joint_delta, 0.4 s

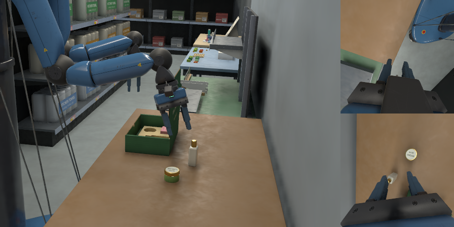R joints 2 13 93 -8 -87 -108, 581 -267 145, 30 -15 -94, -93 -27 -26, 52. L joints 17 -7 113 1 -107 -102, 377 302 120, 0 -2 -100, -100 -8 0, 31. Torso joints 788. Base. Camera 556 -1426 573, 0 95 -31, 100 2 4

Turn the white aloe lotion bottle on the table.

R493693196569448724500 L500499501500500500500 B500500500
